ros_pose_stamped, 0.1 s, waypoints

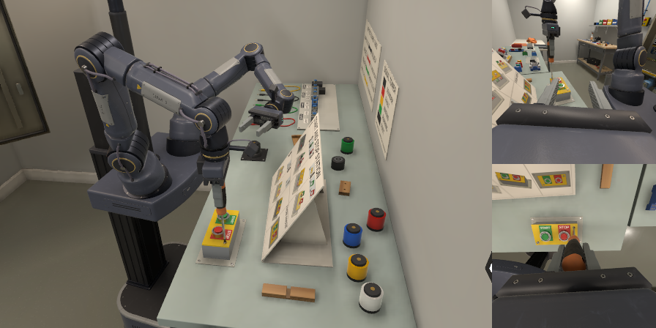R 420 -330 211, 0 0 -100, 24 -97 0, 32. L 386 12 230, -25 -97 -8, -97 25 0, 56. Base. Camera 757 -1015 769, -31 80 -52, 94 33 -4
right_pose: {position: {x: 0.4201, y: -0.3304, z: 0.2107}, orientation: {x: -0.993, y: -0.120, z: 0.002, w: 0.001}}
right_gripper: {position: 0.0318}
left_pose: {position: {x: 0.3859, y: 0.0118, z: 0.2296}, orientation: {x: 0.451, y: -0.580, z: 0.417, w: 0.535}}
left_gripper: {position: 0.0561}
base: {forward: 0.0000, left: 0.0000, turn_left: 0.000}

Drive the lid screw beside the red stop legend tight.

right_pose: {position: {x: 0.4201, y: -0.3305, z: 0.2121}, orientation: {x: -0.995, y: -0.095, z: 0.004, w: 0.004}}
right_gripper: {position: 0.0000}
left_pose: {position: {x: 0.3862, y: 0.0116, z: 0.2300}, orientation: {x: 0.451, y: -0.580, z: 0.417, w: 0.535}}
base: {forward: 0.0001, left: 0.0000, turn_left: 0.000}
